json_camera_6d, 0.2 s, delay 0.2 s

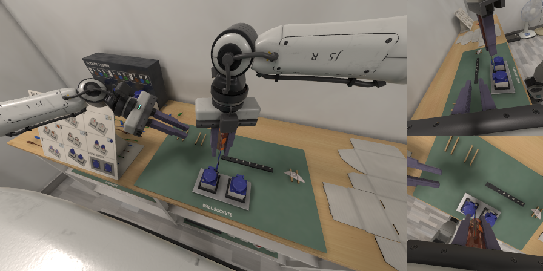R 48 45 398, 0 68 74, 100 -3 3, 25. L -67 -14 460, 83 37 41, -12 84 -52, 20. Base. Camera 545, 0 -68 -74
{"right": {"position": [0.048, 0.045, 0.398], "rotation": [-0.045, -0.736, 0.676, 0.999, -0.032, 0.032], "gripper": 0.025}, "left": {"position": [-0.067, -0.014, 0.460], "rotation": [0.537, -0.385, -0.750, -0.122, 0.845, -0.521], "gripper": 0.020}, "base": [0.000, 0.000, 0.000]}

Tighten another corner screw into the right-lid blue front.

{"right": {"position": [0.048, 0.045, 0.398], "rotation": [-0.850, -0.388, 0.356, 0.526, -0.627, 0.574], "gripper": 0.000}, "left": {"position": [-0.067, -0.013, 0.461], "rotation": [0.537, -0.386, -0.751, -0.122, 0.845, -0.521], "gripper": 0.020}, "base": [0.000, 0.000, 0.000]}
